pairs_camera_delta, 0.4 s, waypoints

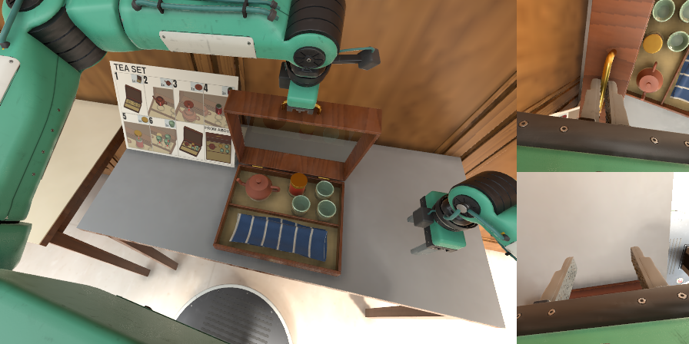R 377 151 570, 2 53 85, -22 83 -51, 70. L 92 -149 507, 10 16 98, -19 97 -14, 8. Base. Camera 1507, -2 -52 -85

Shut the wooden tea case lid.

R: position x=+0 y=+0 z=+0 | L: position x=-21 y=+99 z=-31 rotation rx=-0.7 ry=-0.3 rz=+0.1 grip=+1 | base forward=+0 left=+0 turn_left=+0.0
